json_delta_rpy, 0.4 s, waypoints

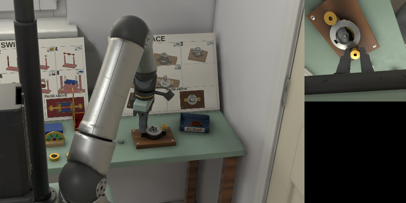R 289 453 56, 0 0 -100, -44 -90 0, 18. Camera -40 -990 995, 21 85 -49, 98 -22 4

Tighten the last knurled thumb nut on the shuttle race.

{"arm": {"position": {"x": 0.0, "y": 0.2, "z": 0.2}, "rotation": {"roll": 0.0, "pitch": 0.1, "yaw": -54.9}, "grip": 0.00}}
